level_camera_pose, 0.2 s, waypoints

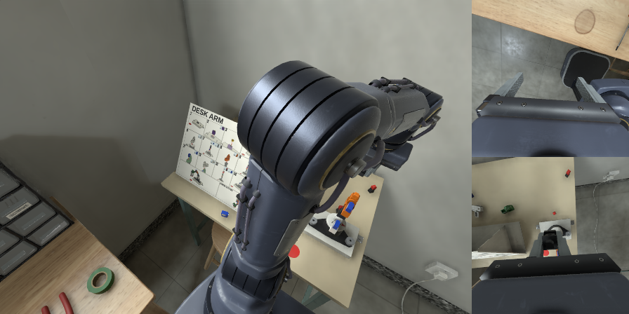R 328 436 357, 12 98 16, 80 0 -60, 23. L -444 480 -347, 0 100 0, 41 0 91, 110. Base. Camera 714, 0 74 67, 100 0 0
R582609339512598516580500440023 L389620163500600500541500591110 B500500500

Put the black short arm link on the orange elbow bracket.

R582609338512598516580500440000
